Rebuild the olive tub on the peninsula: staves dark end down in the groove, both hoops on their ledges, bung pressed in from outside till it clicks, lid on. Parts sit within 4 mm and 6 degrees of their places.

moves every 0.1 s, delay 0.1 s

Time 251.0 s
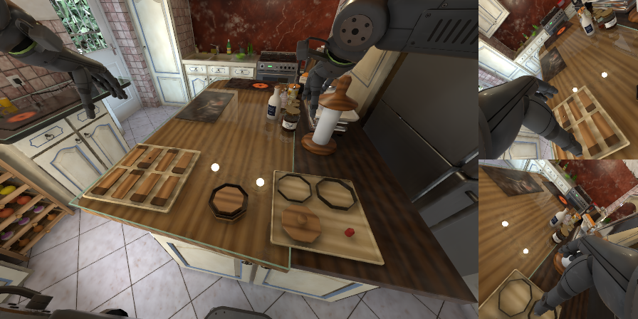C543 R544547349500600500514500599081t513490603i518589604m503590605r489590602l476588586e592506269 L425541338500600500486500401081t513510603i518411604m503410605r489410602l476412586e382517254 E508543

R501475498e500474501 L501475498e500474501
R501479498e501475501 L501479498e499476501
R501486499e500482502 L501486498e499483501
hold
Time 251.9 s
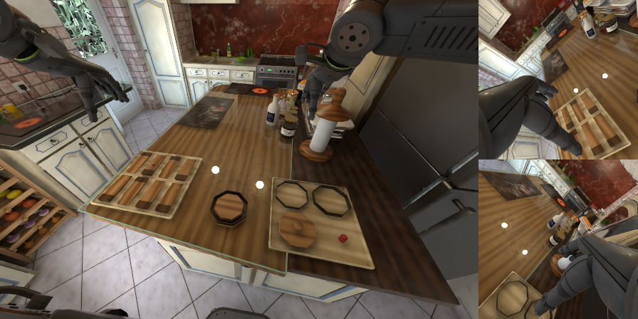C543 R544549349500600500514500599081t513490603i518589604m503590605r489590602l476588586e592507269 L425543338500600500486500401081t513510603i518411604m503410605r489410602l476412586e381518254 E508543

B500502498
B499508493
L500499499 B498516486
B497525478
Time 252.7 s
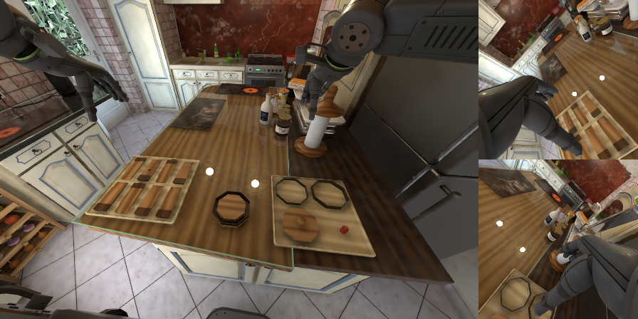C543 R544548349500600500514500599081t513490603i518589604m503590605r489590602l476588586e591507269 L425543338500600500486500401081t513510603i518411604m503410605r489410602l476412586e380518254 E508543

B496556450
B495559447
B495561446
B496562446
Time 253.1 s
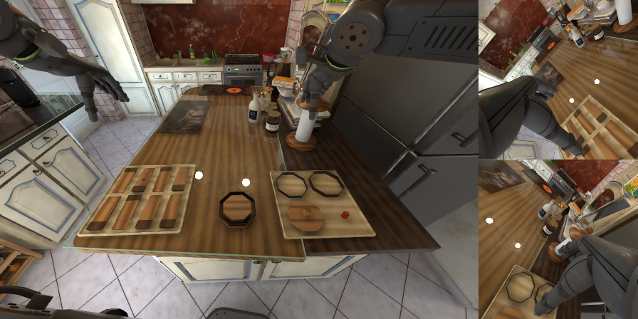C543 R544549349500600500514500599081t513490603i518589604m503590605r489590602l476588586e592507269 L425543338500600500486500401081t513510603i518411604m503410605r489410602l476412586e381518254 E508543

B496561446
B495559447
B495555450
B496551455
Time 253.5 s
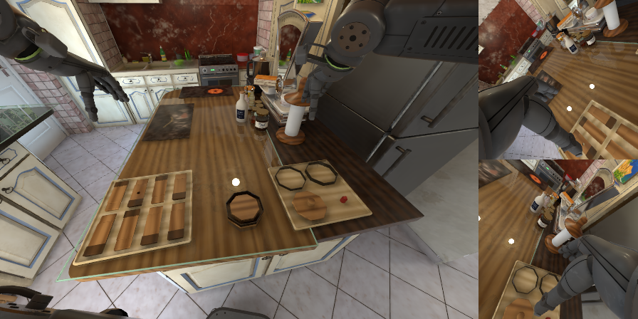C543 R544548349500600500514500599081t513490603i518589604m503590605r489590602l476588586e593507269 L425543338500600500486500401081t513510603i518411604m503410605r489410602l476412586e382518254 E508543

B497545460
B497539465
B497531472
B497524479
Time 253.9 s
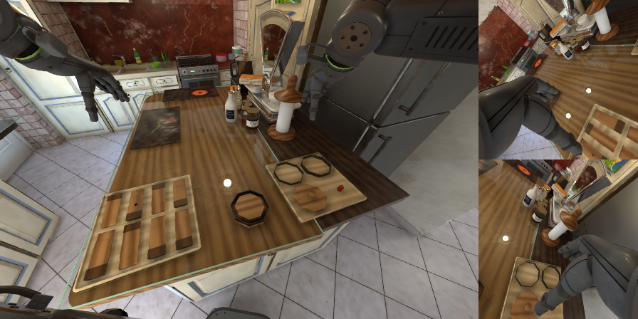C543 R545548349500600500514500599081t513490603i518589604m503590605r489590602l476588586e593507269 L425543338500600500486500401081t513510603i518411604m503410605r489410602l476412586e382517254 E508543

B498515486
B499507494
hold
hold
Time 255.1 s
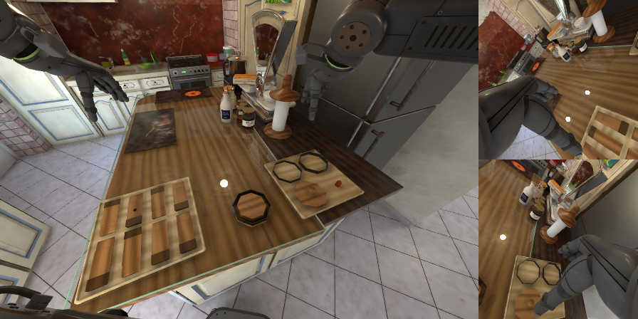C543 R544548349500600500514500599081t513490603i518589604m503590605r489590602l476588586e592507269 L425543338500600500486500401081t513510603i518411604m503410605r489410602l476412586e381518254 E508543

E531527
E544537
E538533
hold
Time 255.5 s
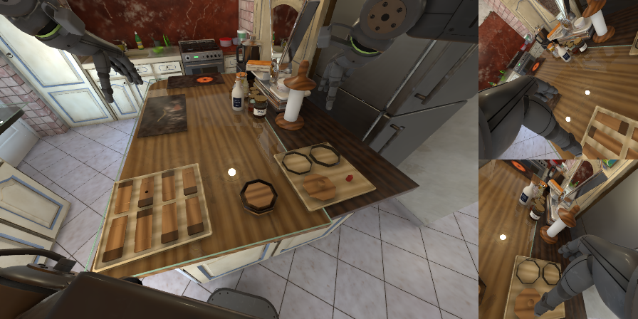C548 R556547345500600500523500597081t513490603i518589604m503590605r489590602l476588586e596505260 L436541345500600500477500403081t513510603i518411604m503410605r489410602l476412586e384516266 E513548

hold
hold
hold
hold
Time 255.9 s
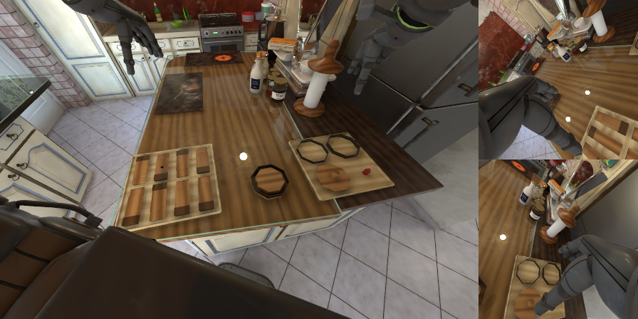C552 R565545341500600500531500595081t513490603i518589604m503590605r489590602l476588586e598503253 L445539351500600500469500405081t513510603i518411604m503410605r489410602l476412586e388515276 E518552

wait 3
Ri501500500r500489501l500497502
Rm501500500r500467495l501480506
Ri502500500m502500500r501449473l505453495
Rr502458459l506449470
Rr502480461l504469461
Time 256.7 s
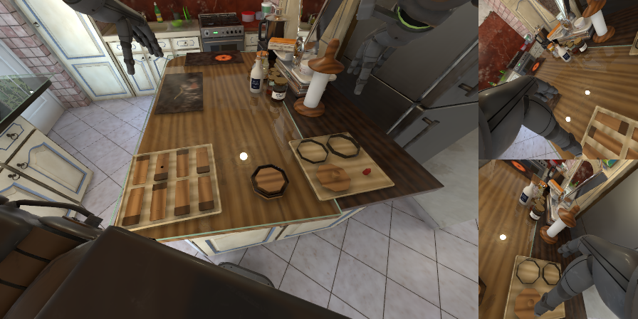C552 R565545341500600500531500595081t513490603i519589604m505590605r490544586l480551588e598503253 L445539351500600500469500405081t513510603i518411604m503410605r489410602l476412586e388515276 E518552

Rr501495482l501493471
Rl500500490
Rr500500498
Rr500501496l500500498 L498501499
Rr500501497 L489506502499502500500
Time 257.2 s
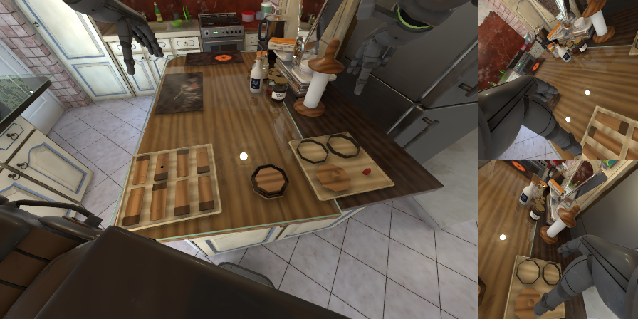C552 R565545341500600500531500595081t513489603i520589604m505590605r492533559l482532553e598503253 L445539351500600500469500405081t513510603i518411604m503410605r489410602l476412586e388515276 E518552

L474515506498506501500e490518500
L458529510497511501500e484531499
L447547513496517501500e481545501
L446566515496524500500e481559505
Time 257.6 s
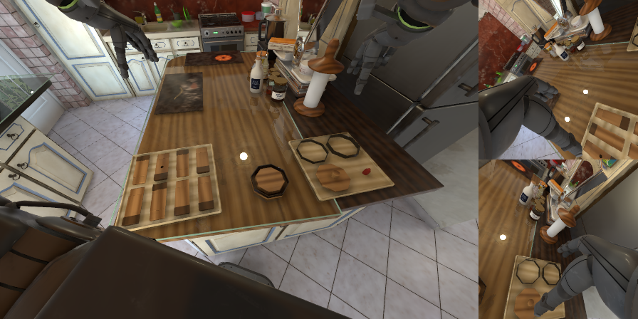C552 R565545341500600500531500595081t513489603i520589604m505590605r492534556l482532550e598503253 L438544353500600498464498407081t513510603i518411604m503410605r489410602l476412586e384520276 E518552

L454584515496531500500e485568510
L470598514497538499500e493571518
L491605512499542499500e501572523
L511604509501544499500e510570527
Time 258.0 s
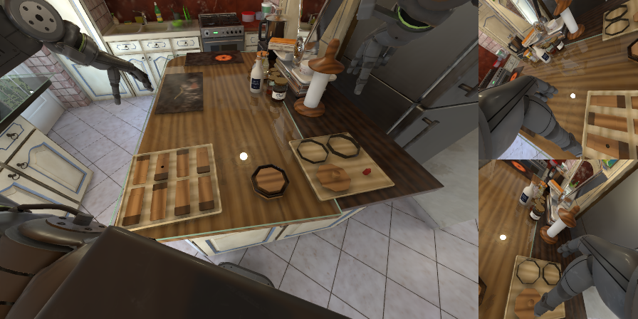C552 R565545341500600500531500595081t513489603i520589604m505590605r492534556l482532550e598503254 L423568359499600494436495423081t513510603i518411604m503410605r489410602l476412586e379541278 E518552

L526593505504543498500e516562528
L535576503505539498500e519549527
L533556502506532498500e518535523
L525535500505521499500
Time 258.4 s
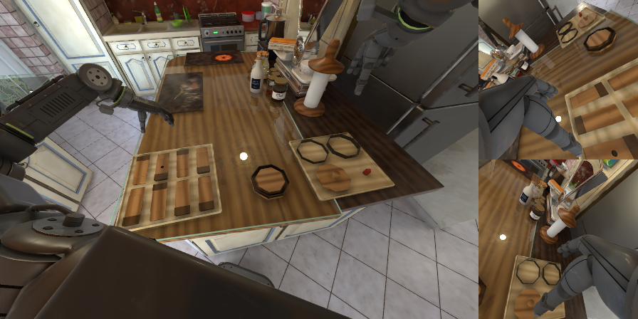C552 R565545341500600500531500595081t513489603i520589604m505590605r492534556l482532550e598503253 L428601361499600496408498462081t513510603i518411604m503410605r489410602l476412586e383562286 E518552

L514517499503511500500
L506506498
hold
hold
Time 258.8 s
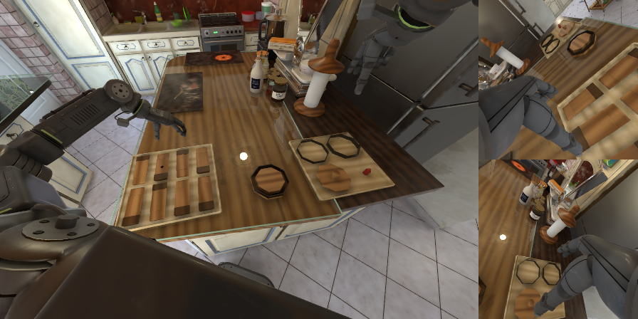C552 R565545341500600500531500595081t513489603i520589604m505590605r492534556l482532550e598503253 L433610362500600500402500480081t513510603i518411604m503410605r489410602l476412586e386567290 E518552

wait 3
L501498498
L501498497
L501498497
hold
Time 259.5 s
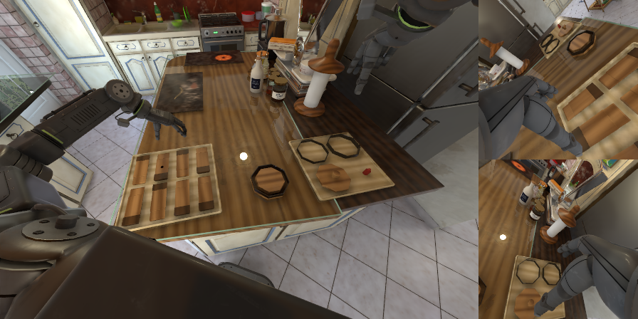C552 R565545341500600500531500595081t513489603i520589604m505590605r492534556l482532550e598503253 L434610362500600500402500480081t513510603i518411604m503410605r489410602l476412586e386567290 E518552

hold
hold
Rt500505501i500492501m500494500 L501522498502497500500t500496501i500505501m500505500r500505500l500503502
Rt500511501i500486501m500489500 L501546498504495499500
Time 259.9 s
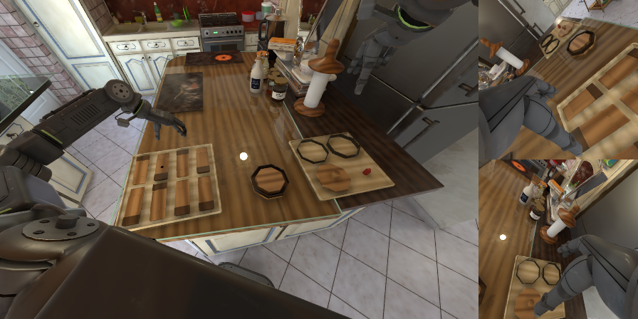C552 R565545341500600500531500595081t513490603i520588604m505589605r492534556l482532550e598503253 L434610362500600500402500479081t513510603i518411604m503411605r489410602l476412586e386567290 E518552

Rt500511501i500487500m500488500 L501565497i500506501m500505500r500505500l500503502
Rt500512500i500489500m500488500 L500569498501500500500t500494500i500505500m500505500r500505500l500504502
Rt500512500i500490500m500488500 L500562498499503501500t500495500i500502500m500501500r500505500l500504502
Rt500511500i500495500m500489500 L501550499497504501500t500486502i500505501m500503500
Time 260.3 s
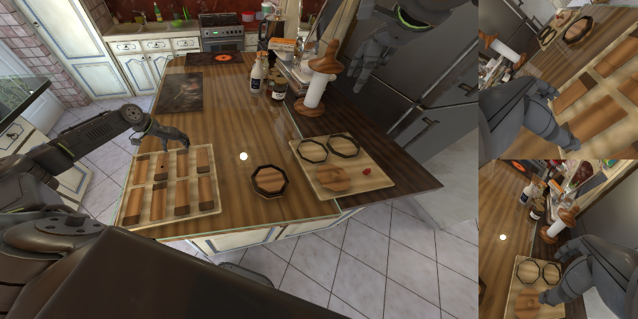C552 R565545341500600500531500595057t513504605i520572605m505574605r492534556l482532550e598503253 L434630362501600502403501477072t513503605i518420606m503418605r490418602l476417588e386572289 E518552

Rt500505500i500496500m500495500 L501532498t500499500i500501500l501500500
Rt500499500i500499500m500499500 L501516498499502500500t500489500i500506500m500504500l500501500
Rt500510499i500494500m500495499r500500499l500500499 Lt501477498i500512500m500506500
Rt500501500i500499500m500499500 Lt500505499i500498499m500501500
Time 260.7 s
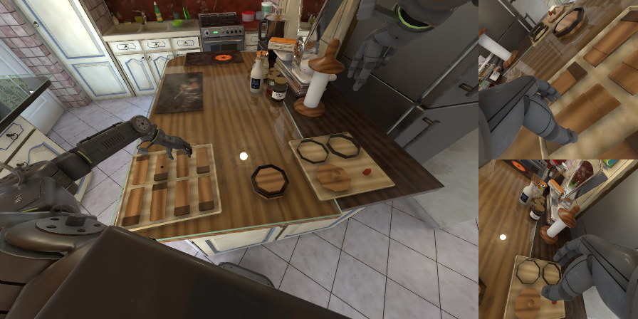C552 R565545341500600500531500595044t513510605i520566605m505567605r492534556l482532550e598503253 L434641361500600500402500480058t513493605i518424606m503421605r490420602l477419589e390580290 E518552

Rt500508499i500496499m500495499 Ll500501501
Rt500498500i500502500m500501500l501500500 Lm500497500l501501501
Rt500498500r500500501 Li500497500l501501500
Lt500502500l500499500
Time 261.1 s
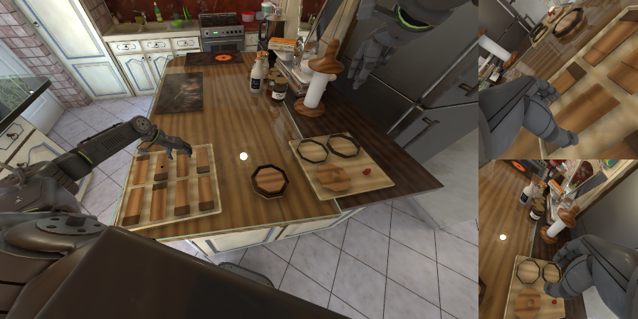C552 R565545341500600500531500595036t513516604i520564605m505564605r492534555l482532550e598503253 L434641362500600500402500480067t513500604i518421605m503421605r490420602l477420590e391580290 E518552

R502499497
hold
hold
hold
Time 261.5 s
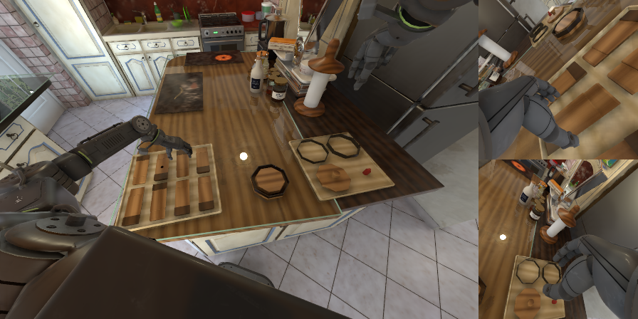C552 R565545341500600500531500595039t513513604i520566605m505565605r492534556l482532550e598503253 L434641362500600500402500480068t513501605i518420605m503420605r490420602l477420590e391580290 E518552

hold
L501509499
L501519500500500501500
L501524500
L501521499
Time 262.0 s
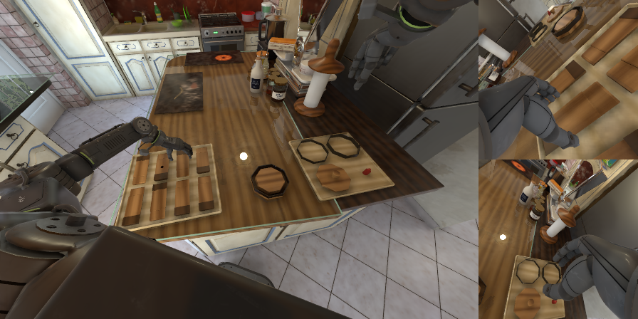C552 R565545341500600500531500595039t513513604i520566605m505565605r492534556l482532550e598503253 L434643362500600500402500480068t513501605i518420605m503420605r490420602l477420590e391581291 E518552

L501514499
hold
hold
Lt500497500i500503500m500503500r500503500l500503501
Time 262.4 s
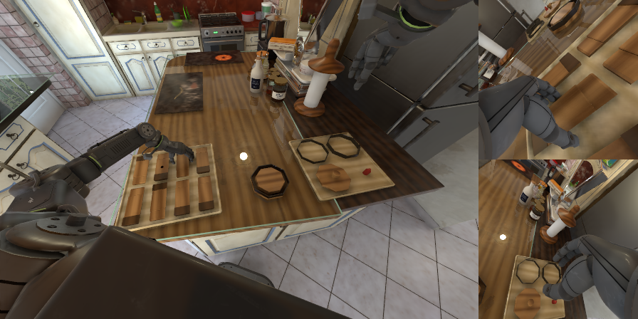C552 R565545341500600500531500595039t513513604i520566605m505565605r492534556l482532550e598503253 L434649362500600500402500480068t513501605i518420605m503420605r490420602l477420590e393584291 E518552

Lt500495500i500505500m500505500r500505500l500505502
Li500505500r500505500l500506501
Lt500495500i500505500m500505500r500505500l500505500
Lt500495500i500505500m500505500r500505500l500504500
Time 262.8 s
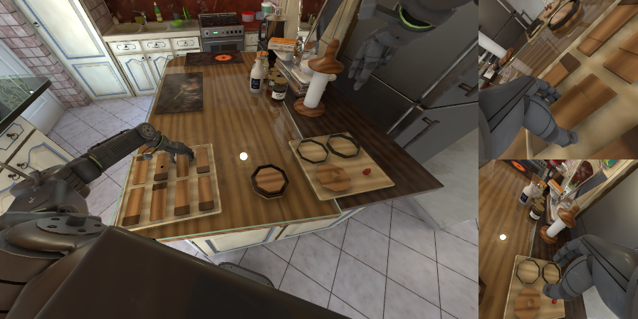C552 R565545341500600500531500595039t513513604i520566605m505565605r492534556l482532550e598503253 L434649362500600500402500480061t513497605i518425605m503423605r490424602l477426592e393585291 E518552

Lt500495500i500505500m500505500r500505500l500504500
Lt500496500i500505500m500505500r500505500l500505500
Lt500501500i500505500m500505500r499500500
Li501500500m500505500r500499500l500504500
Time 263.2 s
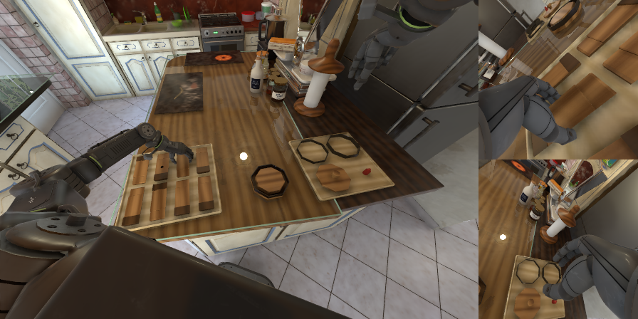C552 R565545341500600500531500595039t513513604i520566605m505565605r492534556l482532550e598503253 L434649362500600500402500480053t513494605i518429605m503428605r490429602l477432592e393585291 E518552

Li500499500m500505500l500505500
Lt500497500i500501500m500499500r501500500l500499500
Lt500492500i500504500m500500501r500501500
Lt500487500i500506500m500501500
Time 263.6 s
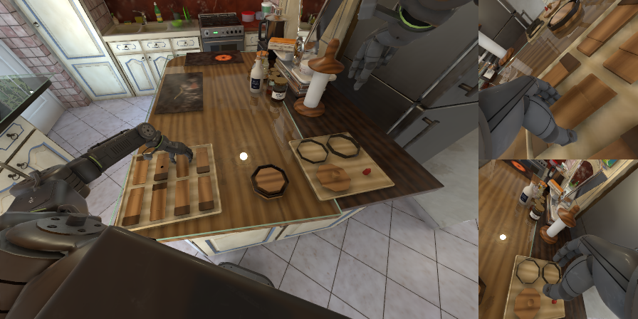C552 R565545341500600500531500595039t513513604i520566605m505565605r492534556l482532550e598503253 L434649362500600500402500480053t513495604i518430605m503430605r490428602l477436592e393585291 E518552

Lt500487500i500507500m500503500r500502500
Lt500487499i500508499m500505499
Lt500488499l500501500
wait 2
R482514494505494500500t500505500i500495500m500496500 L500494498
R463528490509489501500 L501486498499499500500
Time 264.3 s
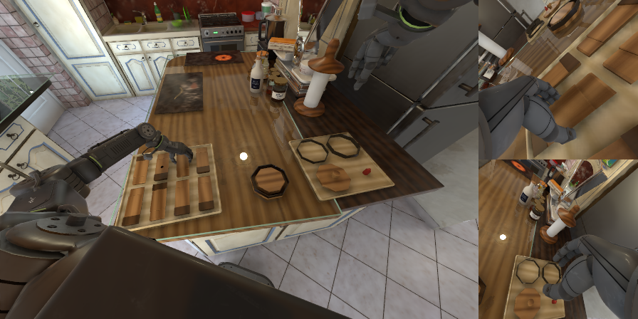C552 R565545341500600500531500595039t513513604i520566605m505565605r492534556l482532550e598503253 L434649362500600500402500480049t513493605i518431605m503431605r490429602l477435592e393584291 E518552

R449539487512484501500t500505500i500495500m500496500 L509471496493497497500
R444543485513483501500t500504500i500496500m500496500e498505509 L519460493486495494500
R443545485514482501500t500502500i500499500m500499500 L532457489481494492500e504491512
R443545485514482502500t500506499i500496499m500497499r500500498l500501499 L543462485478494491500
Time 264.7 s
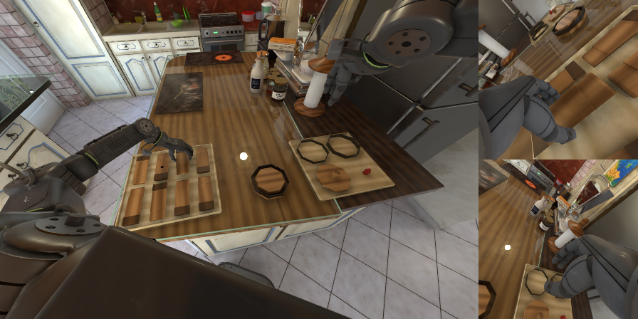C552 R551556338500599511517489598029t513519604i520560605m505560605r492534556l482532550e599505254 L436642361502600493403501477049t513493605i518431605m503431605r490429602l477435592e393582292 E518552

R443545485514482502500t500499500i500499500m500500501r500500499l500501500 L551469483477494491500
R442545485513482502500t500503500i500497500m500498500 L555475482477494491500e516504516
R442545485514481502500t500499501i500500501m500499501r500500501l500500501 L557479483477494491500e518504517
R443544485514481503500t500503500i500499500m500498500 L558481483477494491500e520506518
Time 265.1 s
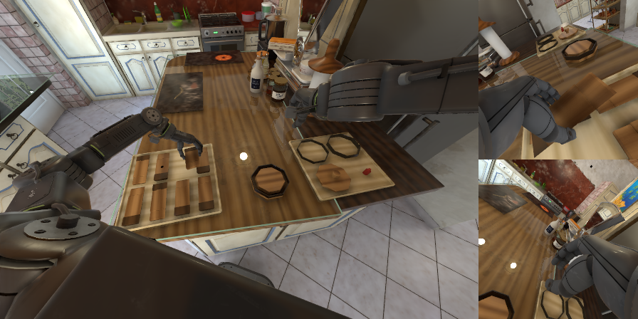C552 R532571335496596526498474597024t513521604i520557605m505559605r492534555l482533550e596509262 L452631355513594469405504470049t513493605i518431605m503431605r490429602l477435592e396582296 E518552

R445543485514481503500t500499500i500501500m500499500 L558483484477495491500e521505519
R447542487514482503500m500501500 L557484485477495491500e524507519
R451540488515482502500m500501500 L555485486476495492500
R455537490514483502500 L553486487476496492500
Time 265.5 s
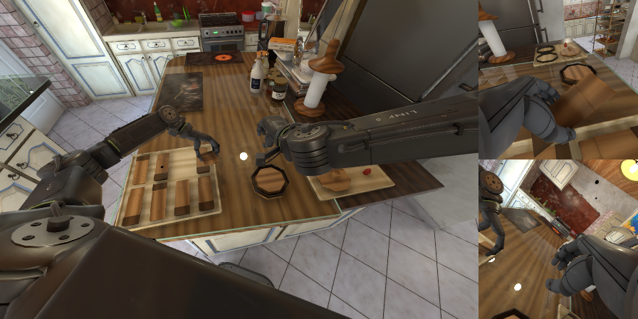C552 R514585331487591539479459589023t513522604i520557605m505557605r492534556l482533550e590521275 L471625349524581447407504463049t513493605i518431605m503431605r490429602l477435592e402583302 E518552

R465531493512485502500 L549487488476496492500
R476523495509489502500 L544489489478497493500
R487513497e493519508 L531492492484497495500
R494506498503497501500
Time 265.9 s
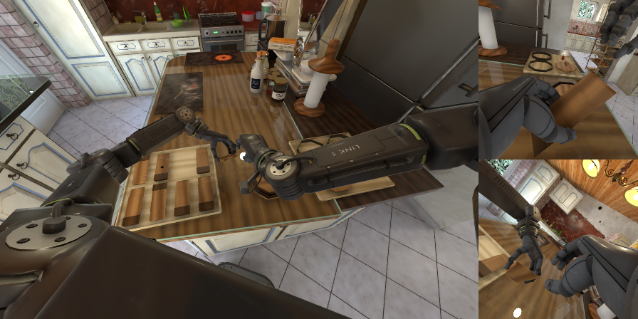C552 R501596329478585548465448578024t513521604i520558605m505558605r492534556l482533550e586536284 L488621345533561428409501458049t513493605i518431605m503431605r490429602l477435592e411588306 E518552

hold
hold
hold
Lt502487499i499507500
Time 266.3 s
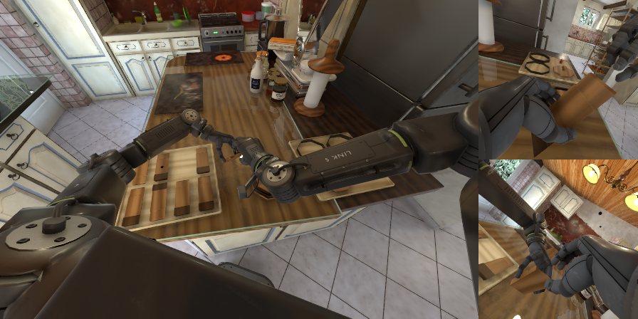C552 R499598329477584549464446576024t513521604i520558605m505558605r492534556l482533550e584538285 L492619344536555424410500457049t513493605i518431605m503431605r490429602l477435592e414589307 E518552

R501504503
R498513509500499501500 L501499498
R495521514499499501500
R493526516e496531506 Lt500488499
